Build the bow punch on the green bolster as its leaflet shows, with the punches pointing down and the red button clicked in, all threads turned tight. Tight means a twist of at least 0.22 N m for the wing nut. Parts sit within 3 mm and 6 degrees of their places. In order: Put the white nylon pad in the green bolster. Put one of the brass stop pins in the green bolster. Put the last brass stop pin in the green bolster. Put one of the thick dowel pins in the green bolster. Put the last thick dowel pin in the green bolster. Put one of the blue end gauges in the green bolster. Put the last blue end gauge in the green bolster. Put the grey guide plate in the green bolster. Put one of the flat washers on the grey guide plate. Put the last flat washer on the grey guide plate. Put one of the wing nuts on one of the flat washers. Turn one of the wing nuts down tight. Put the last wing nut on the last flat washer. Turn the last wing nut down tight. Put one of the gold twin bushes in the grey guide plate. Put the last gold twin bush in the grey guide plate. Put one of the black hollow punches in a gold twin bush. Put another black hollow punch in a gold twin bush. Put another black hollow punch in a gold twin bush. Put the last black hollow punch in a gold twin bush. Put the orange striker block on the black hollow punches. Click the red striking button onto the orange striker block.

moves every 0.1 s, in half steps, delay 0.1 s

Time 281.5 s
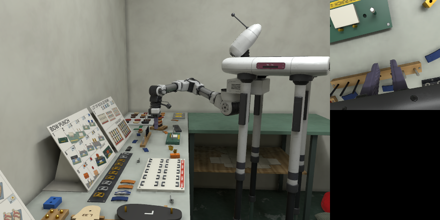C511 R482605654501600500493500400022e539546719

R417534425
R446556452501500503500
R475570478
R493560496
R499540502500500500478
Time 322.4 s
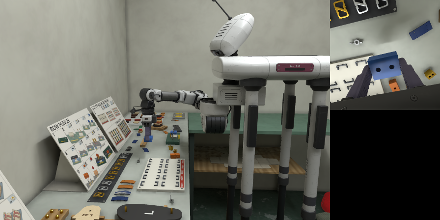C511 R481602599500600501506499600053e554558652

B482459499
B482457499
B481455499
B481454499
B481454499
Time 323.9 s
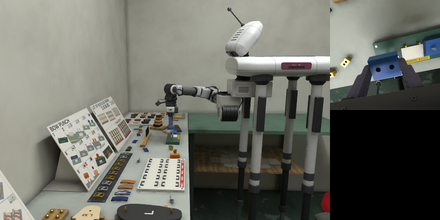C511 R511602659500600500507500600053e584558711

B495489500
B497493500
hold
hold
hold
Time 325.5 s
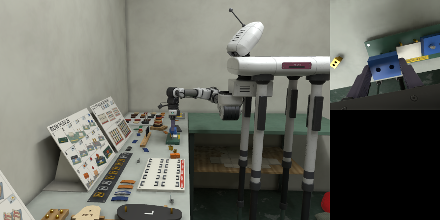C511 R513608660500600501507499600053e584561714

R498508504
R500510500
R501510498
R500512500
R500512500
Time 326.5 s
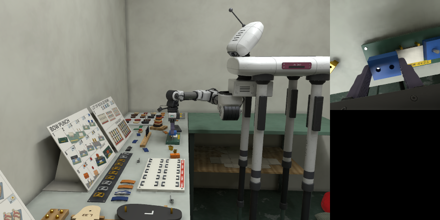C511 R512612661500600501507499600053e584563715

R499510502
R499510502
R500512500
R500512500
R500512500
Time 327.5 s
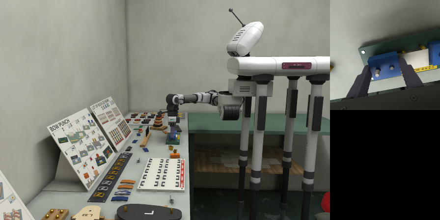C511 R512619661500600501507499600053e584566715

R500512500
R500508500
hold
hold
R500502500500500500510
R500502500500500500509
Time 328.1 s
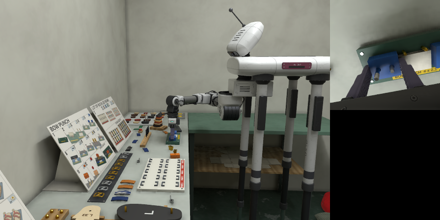C511 R512621661500600501507499600053e584567715

hold
hold
R500490500
R500474500500504500500
R502448510500518500500
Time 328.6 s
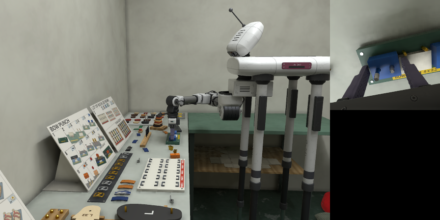C511 R512620661500600501507499600062e584566715

R502420526500540500500
R507422560500556500497
R514452600500562500500
R516484630498562499500
R516498642500562500500
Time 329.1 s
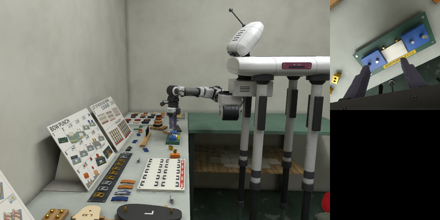C511 R514605672500600501542499591059e593559714

R516502642500560500500
R519500641500560500500
R519502641500558500500
R518502643503558499500
R516502642503560499500
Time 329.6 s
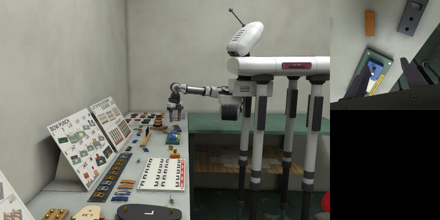C511 R519605712500600499585501552059e609559713

R517504640503560499500
R515520618502550501500
R510544584502534501500
R505556547502518501500
R500546518
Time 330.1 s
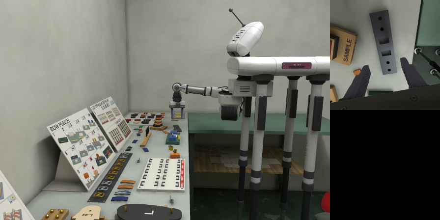C511 R523610741500600500599500513059e608562714

R498528504503502499500
R498512499
hold
R500500500
hold
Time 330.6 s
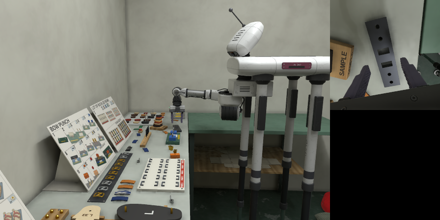C511 R522615742500600501599500511059e608564714

R500506500
R500518500
R502536501
R502552501499500502500
R500552500
R500538500
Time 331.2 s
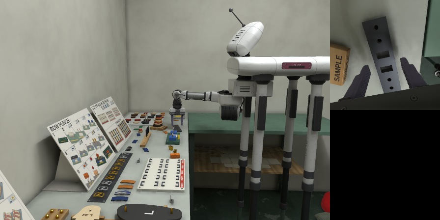C511 R523622742500600501599500511059e609567714

R500522500
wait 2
R500500500500500500460
R500500500500500500460
R500500500500500500460
hold
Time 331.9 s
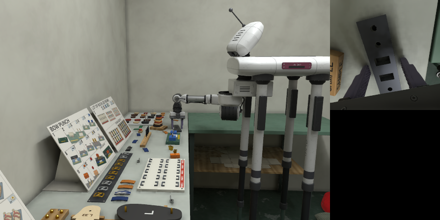C511 R523628742499600501599501511059e609570714

hold
R500500500500500500460
R500500500500500500490
R500500500500500500490
R500500500500500500490
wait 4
R500484500
R501466498
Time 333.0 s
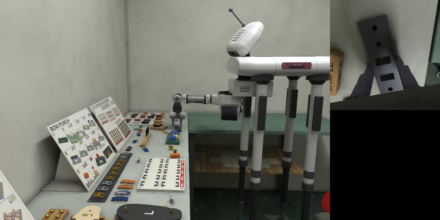C511 R523628742499600501599501511044e609570714

R500428496500504500500
R500400482500506500500
R500408444500506500500
R499438402500508500500
R499466376500508500500
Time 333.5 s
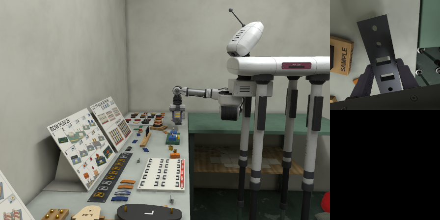C511 R523610734499600501600501507044e611560713

R500476369498508499500
R502484366498508499500
R500484365498508499500e496490500
R499484364498506499500
R499484367498506499500
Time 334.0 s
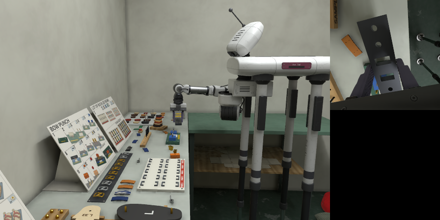C511 R523606704500600501600500500044e613557712

R500484369500506500500
R500486374500506500500
R500498396498506499500
R499510423497504501500
R500518457
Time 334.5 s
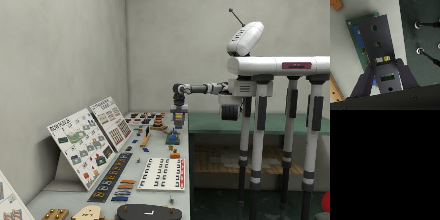C511 R523604673500600501600500494044e604551712

R499520484
R499512497
hold
hold
hold
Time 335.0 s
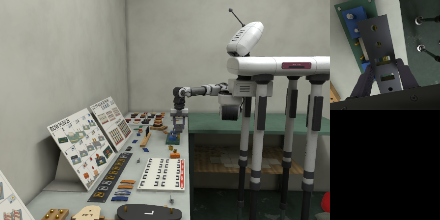C511 R523608668500600501600500494044e601552713

R491496509500502500500
R476498519
R462498530
R456500536
R465502529
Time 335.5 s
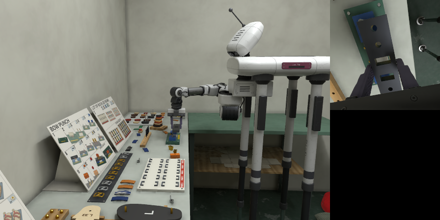C511 R516609673500600500600500493044e597553713

R479504518
hold
R499498502
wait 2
R500498500
R500502500
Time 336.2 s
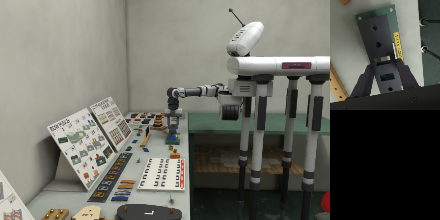C511 R514610675500600501600500493044e596554714

R500504500
R500506500
R501506498
R501506498
R500506500
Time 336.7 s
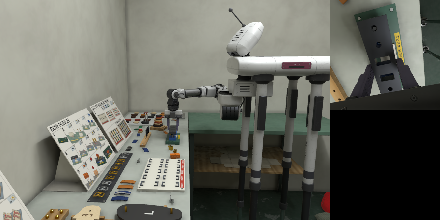C511 R514612675500600501600500493044e595555714

R500508500
R500508500
R500506500
R500506500
R503506499
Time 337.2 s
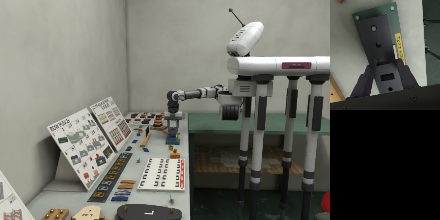C511 R513615675500600501600500493044e595556714

R503506499
R500506500
R500504500
R500500500
hold
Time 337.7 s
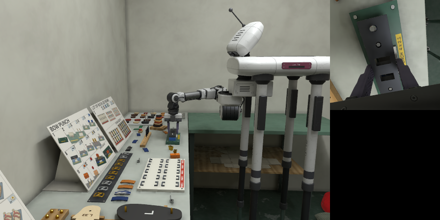C511 R514618675500600501600500493044e595558714

hold
R502502501500500500510
R502502501500500500509
hold
R500502500
hold
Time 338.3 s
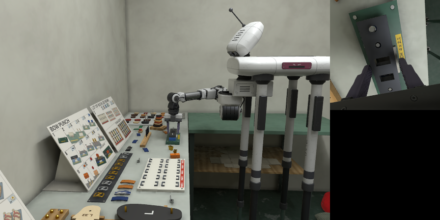C511 R514618675499600501600501493054e596558714

hold
R500492500
R500476500
R484460487501502498476
R458450467
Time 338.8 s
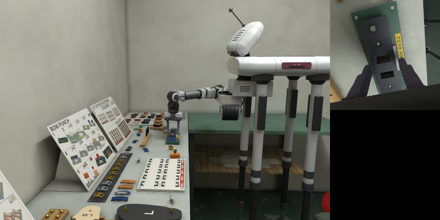C511 R514615675499600501600501493046e595557714

R429458445
R409480428
R396496419
R391502414
R391500414499502502500
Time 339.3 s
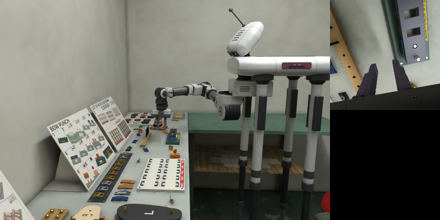C511 R490608656500600501600500492030e563550708

R391500414
R390502416
R390502416500500500500
R392502417
R394504418
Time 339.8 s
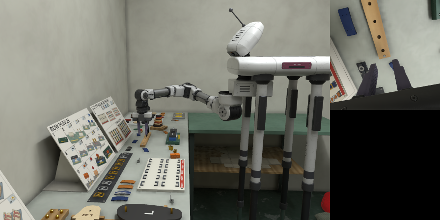C511 R462608634501600501600499491030e533551689

R410518431501502503500
R434540450
R460550473
R482544491
R494528499
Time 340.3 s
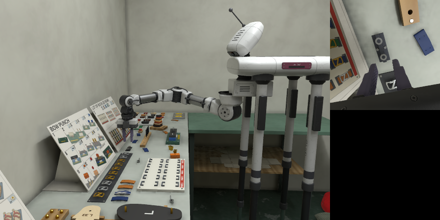C511 R447616622500600501600500490030e520556676

R500512500
hold
hold
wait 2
R501508503500498500500
R501518503
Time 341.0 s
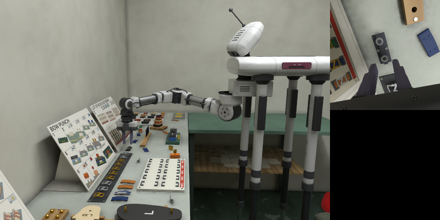C511 R447618622500600501600500490030e520557676

R500532504500496500500
R498538504
R501532503
R500520500500498500500
hold
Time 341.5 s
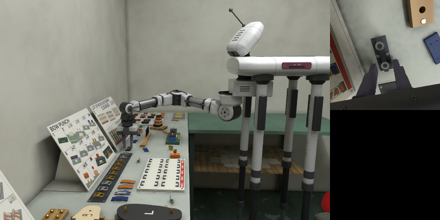C511 R447625623500600501600500493030e519561677

R500504500
hold
R500500500500500500470
hold
hold
hold
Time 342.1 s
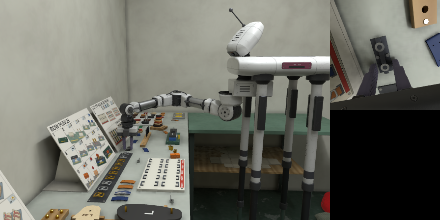C511 R447626623500600501600500493022e519561677

hold
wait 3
R500486500
R502468501
R509438505
R521418511
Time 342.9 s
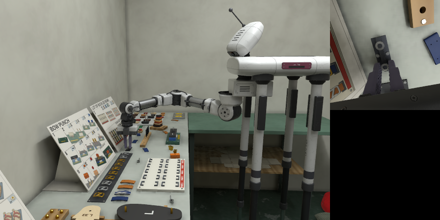C511 R447623623500600501600500493015e520560677

R555428529
R589456546
R609478559
R615488560
R618492559
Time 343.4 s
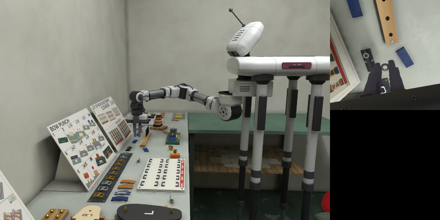C511 R463609632499600501600501493015e533551689

R618492559
R617492561
R615492560499502497500
R614492557
R607494554
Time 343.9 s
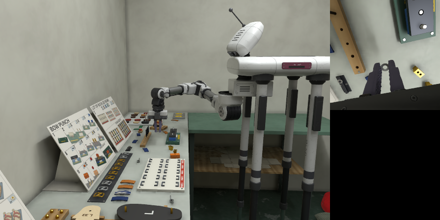C511 R493607647499600501600501493015e561548706

R587506545
R562518532
R534526518
R512524506
R502516501
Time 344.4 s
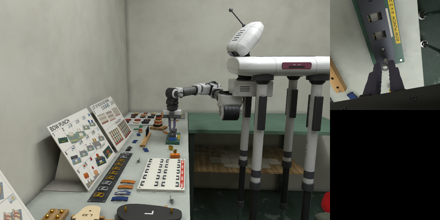C511 R512610658500600501600500493015e584551712

hold
hold
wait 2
R500502500
R498504499
R498508499
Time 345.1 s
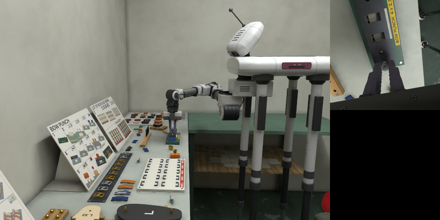C511 R512611658500600501600500493015e583551713

R500508500
R500510500
R500510500
R500510500
R500508500
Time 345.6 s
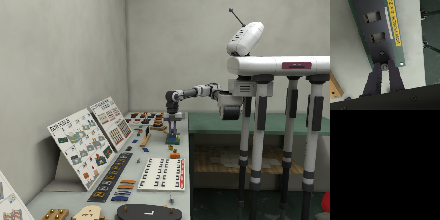C511 R512614658500600501600500493015e583552713

R500508500
R500506500
R500504500
hold
hold
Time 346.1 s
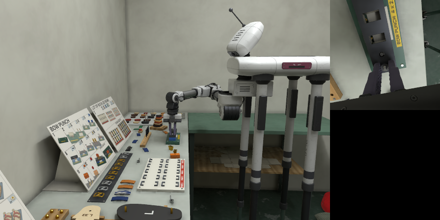C511 R512615658500600501600500493015e583553713

R500502500500500500510
hold
hold
hold
R500494500
R500476500
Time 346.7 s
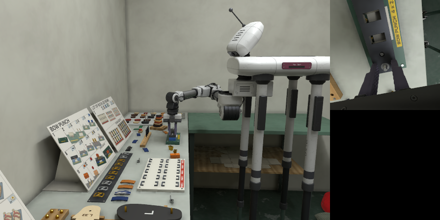C511 R512615658500600501600500493025e583553713

R481458493500500500505
R448448482
R413458468
R386478459
R371494453
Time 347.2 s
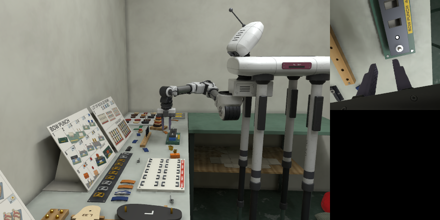C511 R497605652500600501600500493030e567547708

R366500450
R366502450
R367502453
R368508454501498503500
R372516456
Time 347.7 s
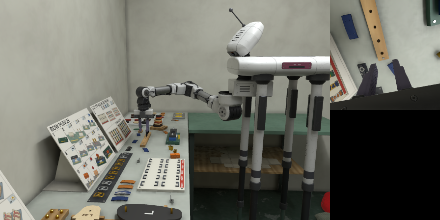C511 R463605639501600501600499493030e536549691

R398538463
R440564478
R474570493
R493554501
R499530502499500502500
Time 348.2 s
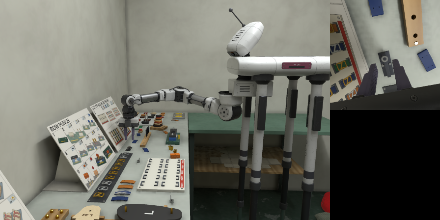C511 R448616634500600501600500493030e524555682

hold
hold
hold
R500516496
R498532495
R498538495
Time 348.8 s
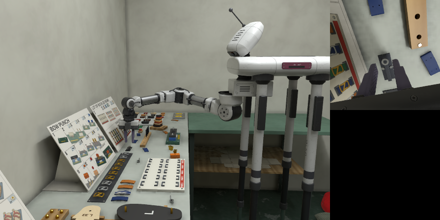C511 R448620634500600500600500493030e524558682

R499532497
R501518498
hold
hold
R499500502500500500470
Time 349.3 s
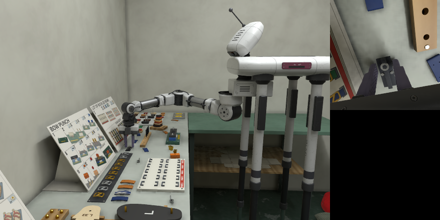C511 R448626633500600501600500493030e523561682

hold
hold
hold
hold
hold
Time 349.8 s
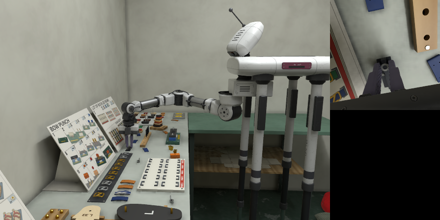C511 R448626633500600500600500493015e523561682

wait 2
R500486500
R502466501
R508434506
R520416517
R550428542
R577458569
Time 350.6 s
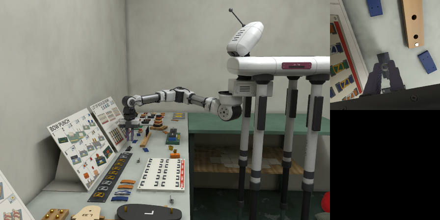C511 R450615634499600501600501493015e526555683

R593482585
R599490587
R601492588
R601492588
R601494588e619504553
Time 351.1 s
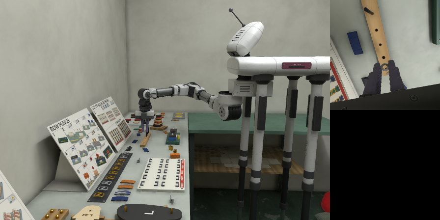C511 R475608657499600501600501493015e556550705

R601494588
R601494588
R599494587
R597494587
R591496581500500500500
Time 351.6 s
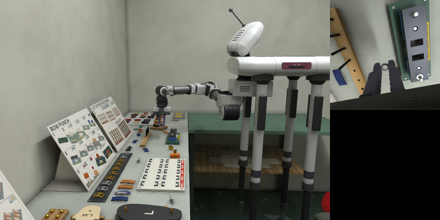C511 R500606680499600501600501493015e588551713

R576506567
R556516549
R529524526
R509526509
hold
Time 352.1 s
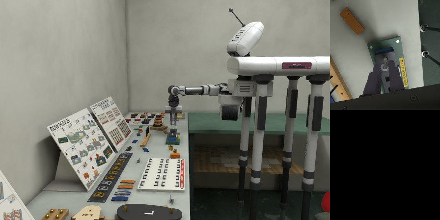C511 R515609693499600501600501493015e603555713

R500506500
hold
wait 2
R500502500
R502506501
R502508501
